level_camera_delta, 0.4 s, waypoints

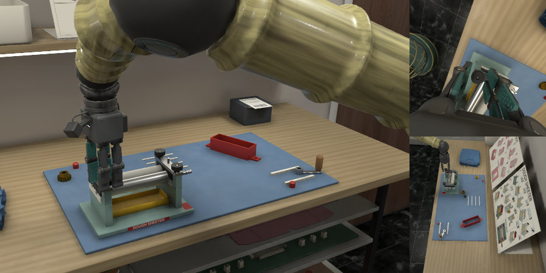R -195 423 838, 0 100 1, -61 0 79, 35. Base. Camera 562, 1 37 93, 100 -3 0

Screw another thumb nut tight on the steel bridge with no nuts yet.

R500499500500401500500 B500500500
